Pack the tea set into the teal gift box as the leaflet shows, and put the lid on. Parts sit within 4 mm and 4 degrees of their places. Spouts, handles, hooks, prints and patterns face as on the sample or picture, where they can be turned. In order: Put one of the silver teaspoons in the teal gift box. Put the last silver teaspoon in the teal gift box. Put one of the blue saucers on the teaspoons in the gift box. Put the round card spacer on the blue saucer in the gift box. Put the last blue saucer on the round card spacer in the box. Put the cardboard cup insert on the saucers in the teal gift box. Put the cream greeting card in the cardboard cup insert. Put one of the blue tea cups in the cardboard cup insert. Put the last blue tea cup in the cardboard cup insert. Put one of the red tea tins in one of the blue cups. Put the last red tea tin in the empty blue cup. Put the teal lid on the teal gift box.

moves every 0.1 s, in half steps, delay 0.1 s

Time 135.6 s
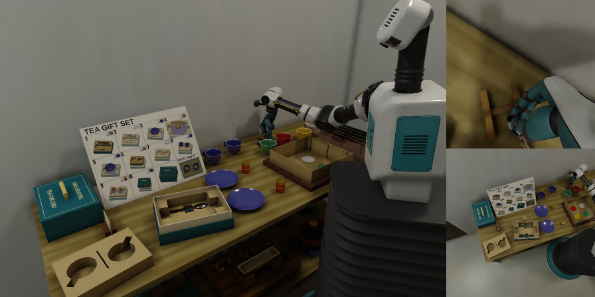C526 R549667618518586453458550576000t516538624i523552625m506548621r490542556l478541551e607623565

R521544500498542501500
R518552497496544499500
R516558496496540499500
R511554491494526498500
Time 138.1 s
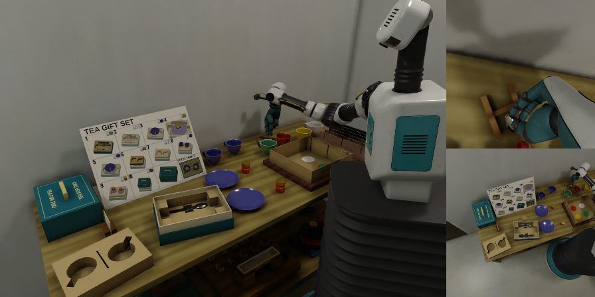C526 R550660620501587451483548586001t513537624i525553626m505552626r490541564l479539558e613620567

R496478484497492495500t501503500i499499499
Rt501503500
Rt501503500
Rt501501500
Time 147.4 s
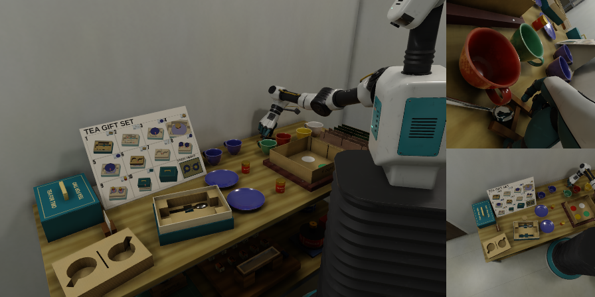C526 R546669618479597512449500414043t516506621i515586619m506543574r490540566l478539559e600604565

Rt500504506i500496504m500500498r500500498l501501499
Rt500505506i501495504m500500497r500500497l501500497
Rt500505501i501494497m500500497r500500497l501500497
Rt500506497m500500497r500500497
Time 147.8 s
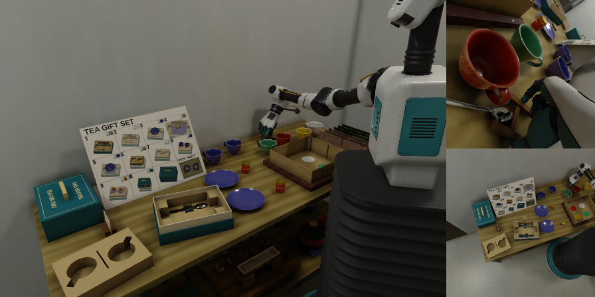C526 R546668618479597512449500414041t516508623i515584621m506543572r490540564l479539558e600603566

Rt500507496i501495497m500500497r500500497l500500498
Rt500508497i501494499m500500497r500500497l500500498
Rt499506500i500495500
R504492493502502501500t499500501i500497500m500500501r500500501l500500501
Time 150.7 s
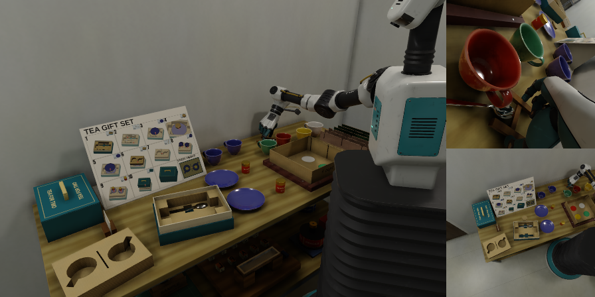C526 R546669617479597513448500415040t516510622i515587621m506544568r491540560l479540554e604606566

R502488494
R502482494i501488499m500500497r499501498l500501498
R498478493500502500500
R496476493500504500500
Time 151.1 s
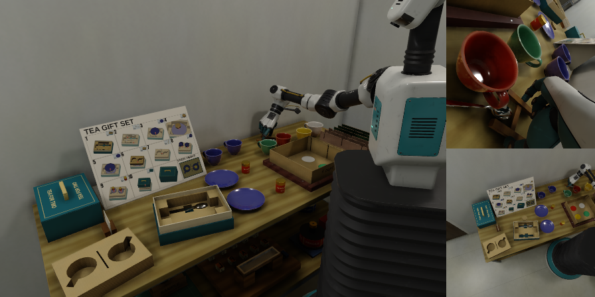C526 R546667617479597513448500415041t516508622i515586620m506544564r490540557l479540552e605606566

R486478490500506500500t499509499i501490499m500501499r500502499l500501499
R477480487500508500500
R468486482500512500500
R462494481500514500500
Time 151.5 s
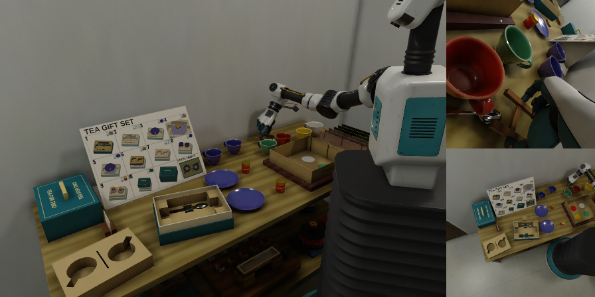C526 R542663616480597514444500417042t515508622i515585620m506545563r490542556l478542551e607607566

R463500483500514500500
R467504484500512500500
R475508486502508501500
R482508489502506501500
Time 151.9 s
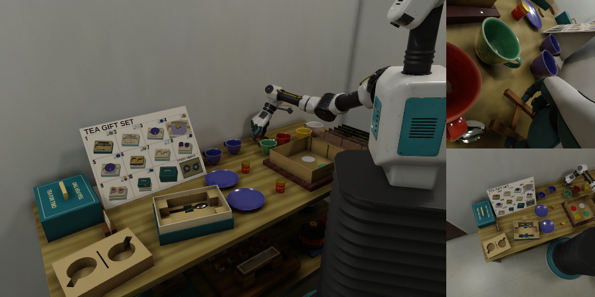C526 R534665613482597515436500423042t515508622i515585620m506545562r490542556l478542551e604609564

R490510493
R495510494499502502500
hold
R503500497500502500500
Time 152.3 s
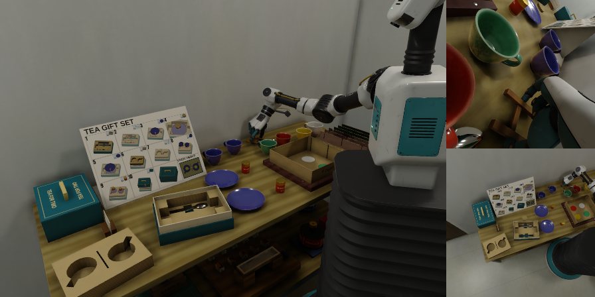C526 R532667613482597516435500424042t515508622i515585620m506545562r490542556l478542551e602610562

R503496497
hold
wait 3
R503496497
R502496499
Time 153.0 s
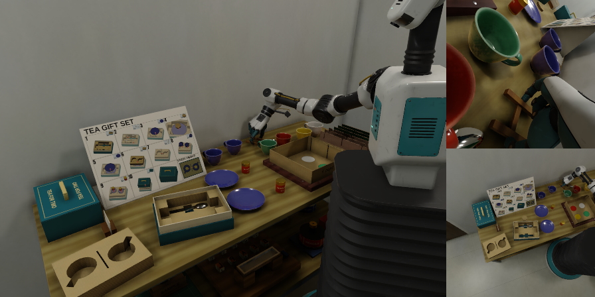C526 R532668613482597516434500425042t515508622i515585620m506545562r490542556l478542551e602610562

hold
hold
hold
R502498494
R502502494t501509499r500501500
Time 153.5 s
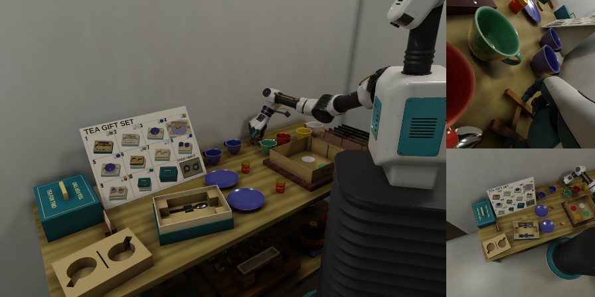C526 R532668613482597516434500425042t515508622i515585620m506545562r490542556l478542551e601610562

R503502497
R503500497
hold
hold
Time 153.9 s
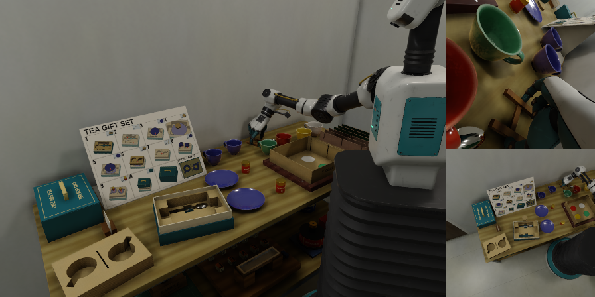C526 R532669613482597516434500425042t515508622i515585620m506545562r490543556l478542551e601610562

hold
Rt499505500i500495500
Rt499500500i500499500
Rt498499502i500502504
Rt500497502i500504505
Rt501494502i500507504m500499503r500499502l500499501
Rt503494501m500499506r500500504l501498505
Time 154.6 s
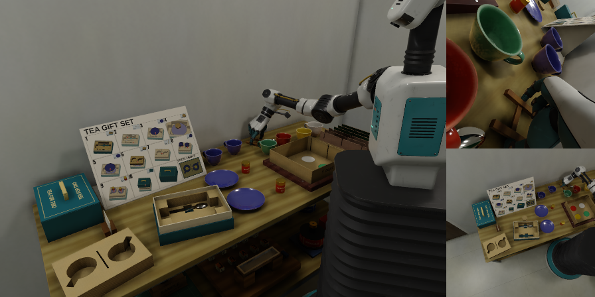C526 R532669613482597516434500425045t514506623i515589624m506545562r490543556l478542551e601610562

Rt502496501i501505501m500500507r500499504l500499504
Rt500498500i501503500m500500506r500497504l501498504
Rt501498500m500500505r500498504l500499504
Rt499498500i500500499m500500504r500499505l500500504
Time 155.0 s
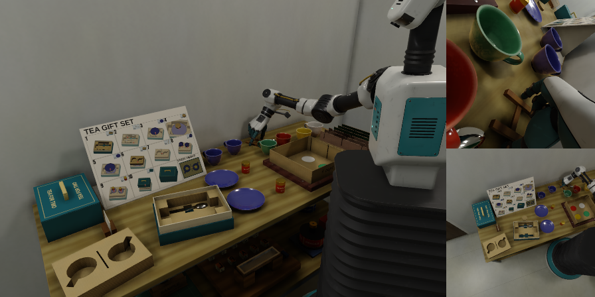C526 R532669613482597516434500425054t516500624i515596626m506544570r490541561l478540555e601610562

hold
Rt499499500i500499500
R503494497l501500501
hold
R503486497
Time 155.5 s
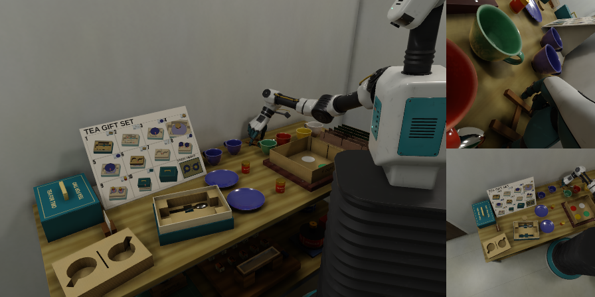C526 R532669613482597516434500425056t515499624i515596625m506544574r490540566l478539559e601610562

R501476496
R501466496
R503462497
R503468497
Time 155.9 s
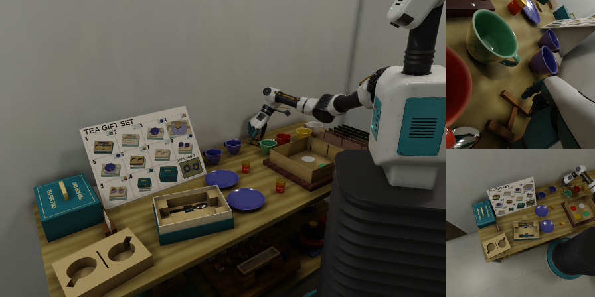C526 R532666613482597516434500425056t515499624i515595625m506544574r490540566l479539560e602610563

R503480497
hold
hold
R501490496503514497500t500504500i500495499
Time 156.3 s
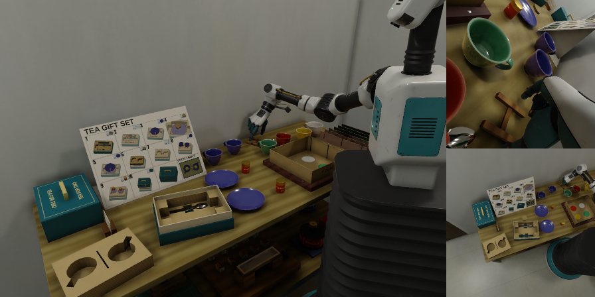C526 R532662613482597516434500425056t515499624i515595625m506544574r490540566l479539560e604610564

R502484494506530493500t500509495i500488489
R502482492507538492500t500512488i500487486
R502482494505538491500t501511488i500494493
R502484494505538491500t500505497i500498500m500500499r500500499l500500499
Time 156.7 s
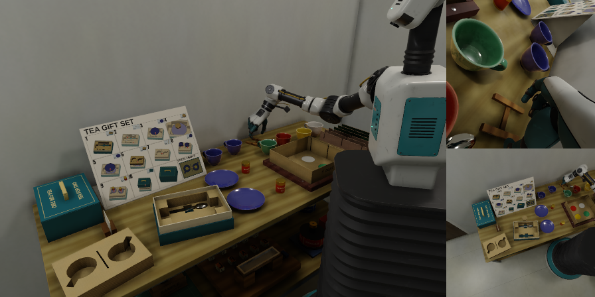C526 R532660613489597521423505437039t515509619i515582616m506544574r490540566l479539560e611612564

R503484497503538490500t500501497i501499496m500500501r499500500l500499500
R506484495503538490500t499502497i500500499m500500501l500499500
R507484496503538490500t500505495i500498499m500500499r500500499l500500499
R508486494503538490500t500500496i500500497m499500500r501500500l500501500
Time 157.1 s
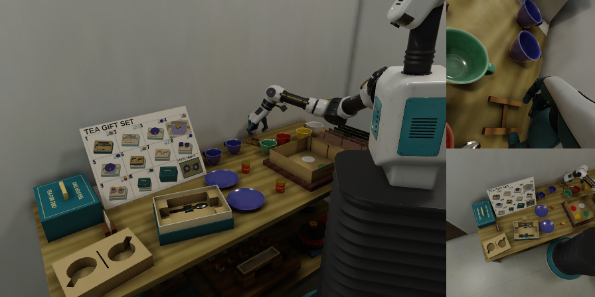C526 R533658612502597525409512460033t515514612i516580612m506544574r490540566l479539560e615614563

R509488496501540490500t500499501i500498498m500500499
R509490496499540489500t500502501i500496498m500500498r500501498l500500498
R509492496499538489500t500499499i500501499m500500501r500500501l501500500
R509490496499538489500l500500501
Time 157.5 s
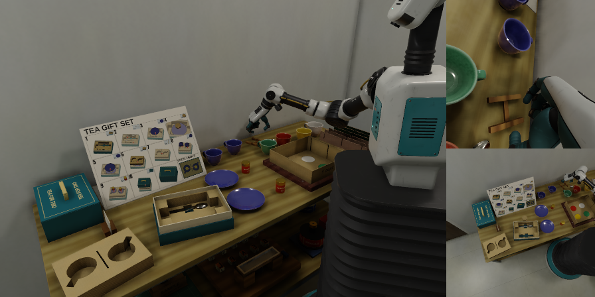C526 R535656612516596522403519486030t515516611i516577611m506544573r490540565l478539559e615617562

R511490497499538489500
R512492495499538489500
R513494498497538489500
R513494498496538491500
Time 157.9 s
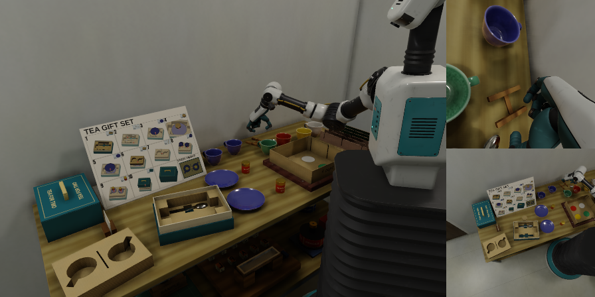C526 R538655612528595515404527512032t515514608i515580609m506544575r491540566l478539560e612619560

R513494498496538491500
R513496498495538490500
R513496498495538490500
R513496498494538492500
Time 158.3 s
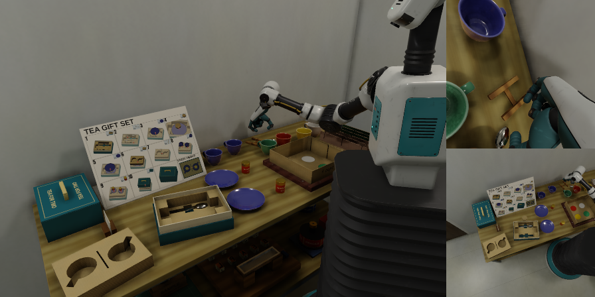C526 R540655611537593503413534536032t515514608i515580609m506544575r491540566l478539560e607620558

R513498498494538492500
R515496500494538492500
R515496500493538494500
R515498498492538493500
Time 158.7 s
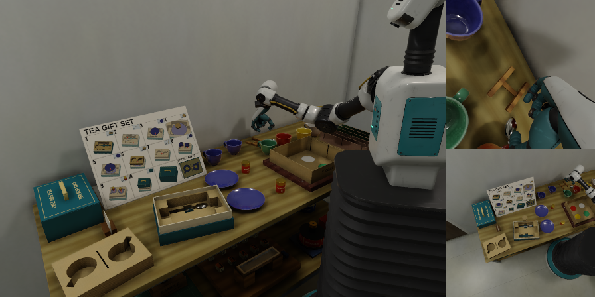C526 R543655611541590488428540556032t515514608i515580609m506544575r491540566l478539560e603619557

R515498498492538493500
R515498498491538495500
R515498498491536495500
R517498499491538495500
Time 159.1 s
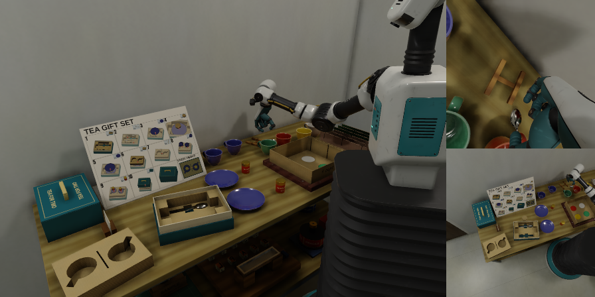C526 R546655610539587471447547571032t515514608i515580609m506544575r491540566l478539560e600618557

R517498499491538495500
R517500499490538497500
R517500499490538499500
R517502499490538499500
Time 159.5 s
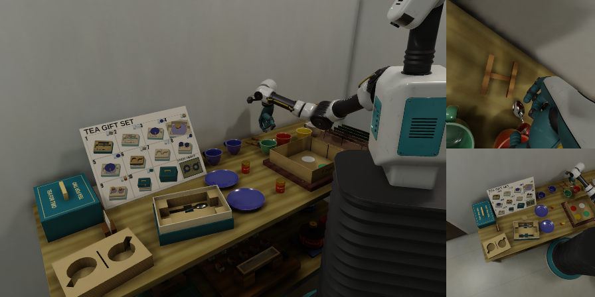C526 R548655610532584456469553579032t515514608i515580609m506544575r491540566l478539560e599616558

R517502499490538499500
R515504498490538499500
R515506498492538500500
R513506498491538502500
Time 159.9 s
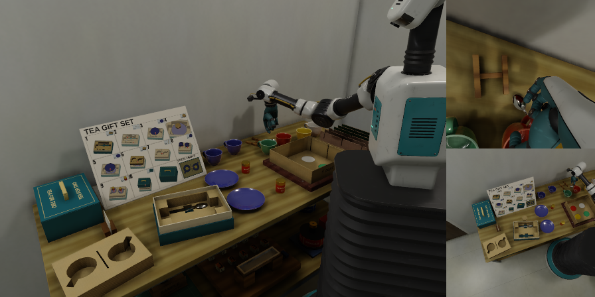C526 R551657610518580443491560580032t515514608i515580609m506544575r491540566l478539560e601614560

R511508497491536502500
R507504498493524502500
hold
hold
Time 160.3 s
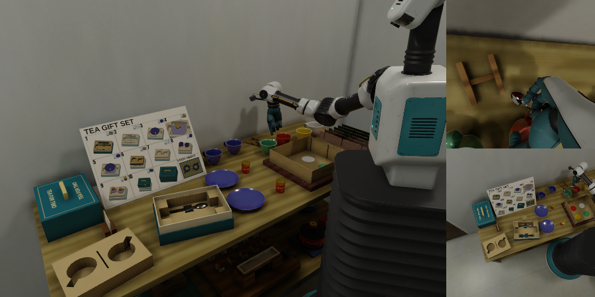C526 R552659609503576435509564576032t515514608i515580609m506544575r491540566l478539560e603613561

hold
R500496494510492488500t500495508i500505509
R499496489517486478500
R496496486520482473500i500504506
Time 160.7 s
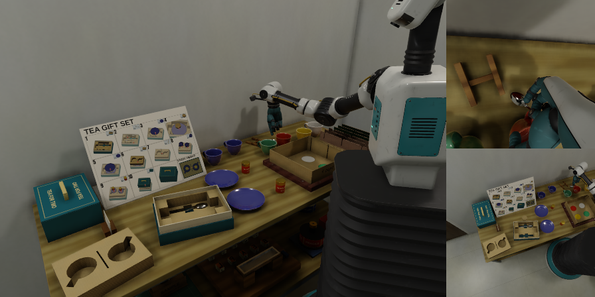C526 R552659610506577437510563577034t515513611i515581612m506544575r491540566l478539560e602614560

R496496486521482471500
R496498486521482471500t500499501
R498502485520484473500
R498508487520484475500
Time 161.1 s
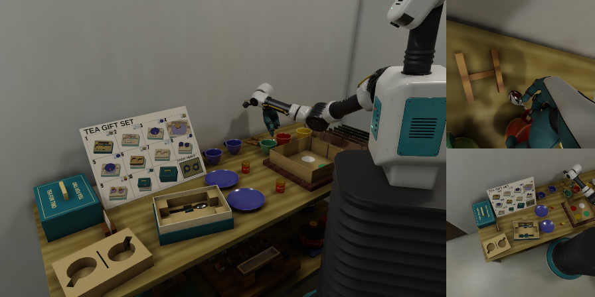C526 R552659608529582450511549587040t515509617i515585618m506544575r491540566l478539560e593617554

R499512489517486478500
R498508491510492486500
hold
hold
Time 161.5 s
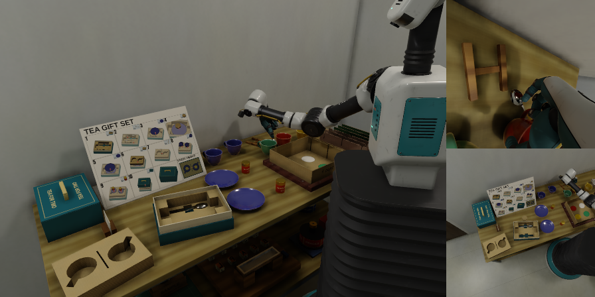C526 R552661607545581463509537592041t515508617i515585618m506544575r491540566l478539560e587620547

R502496499500500500500
hold
hold
R499496496504508499500t500496506i500505507
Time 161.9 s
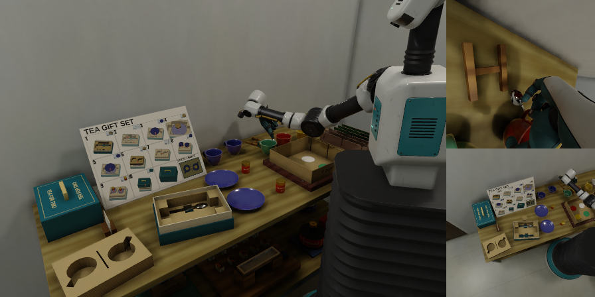C526 R552661607545581463509537592041t515508617i515585618m506544575r491540566l478539560e587620547

R496498493506518500500t499496507
R494498492506524500500t501497505
R496498493506522500500
R497498495504514499500t502499501
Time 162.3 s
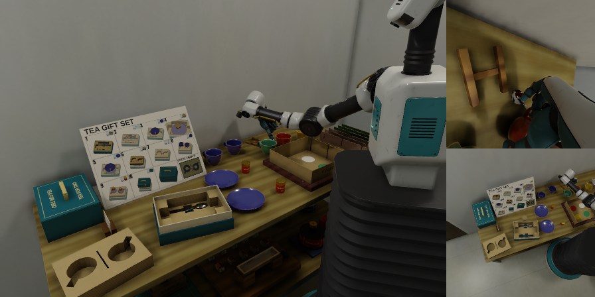C526 R550662606541582461520534592048t515504624i515591625m506544575r491540566l478539560e585619547

R501500496
R502502499t499499500
R503502497
hold
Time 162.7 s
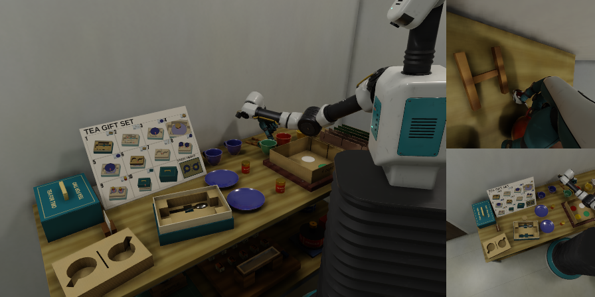C526 R550663606540583460524533591049t516503624i515591625m506544575r491540566l478539560e583618546

hold
hold
R502504499
R502510499
R501510498
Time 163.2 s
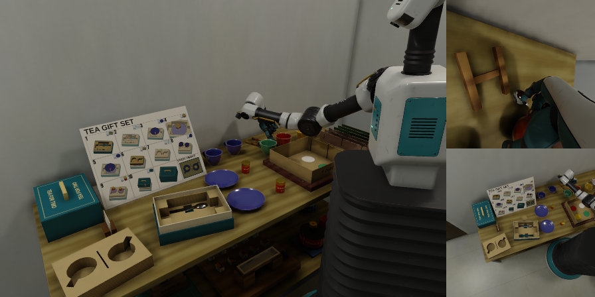C526 R550664606540583460524533591049t516503624i515590625m506544575r491540566l478539560e583618546

R501508498
R500506500501500504500
R499504502500500506500
R500504506502502509500i502502500
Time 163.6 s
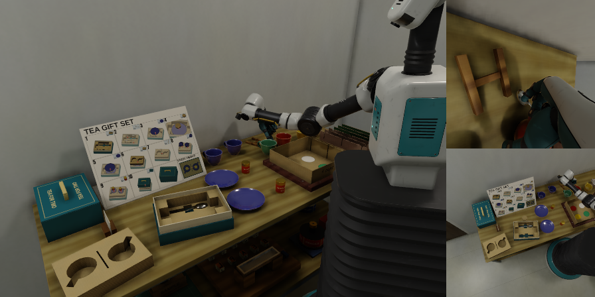C526 R550665606538584461524531592048t516503624i514589625m506544575r491540566l478539560e583618546

R499502510501502511500
R496500515502502515500
R493500519503502518500i503504500
R494498521505502520500
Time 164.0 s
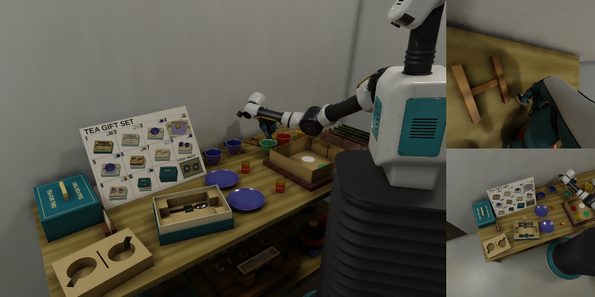C526 R549665609531587463523531592048t516503624i514588625m506544575r491540566l478539560e585618547

R493498523505502520500i503505500
R493498525505502520500i503506500
R493500523503502520500i503507500
R494500521503502520500
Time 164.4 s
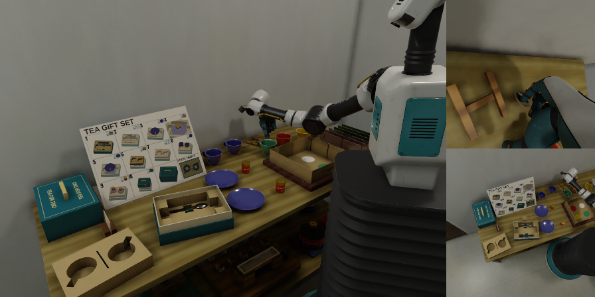C526 R547665615519592466521530593048t515503624i515588625m506544575r491540566l478539560e589618550

R494500519503502518500i502508500
R496502515502502513500
R497502512501502511500i501508499
R497502510501500511500i501508499
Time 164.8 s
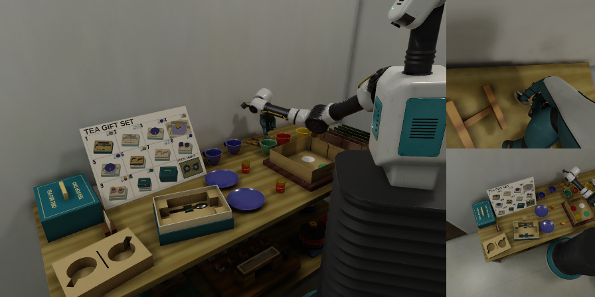C526 R545665619509594468519530593048t515503624i516588626m506544575r491540566l478539560e592618552

R498502508i501509499
R499500504501500504500
R500496500i501509499
R504488499501504502500
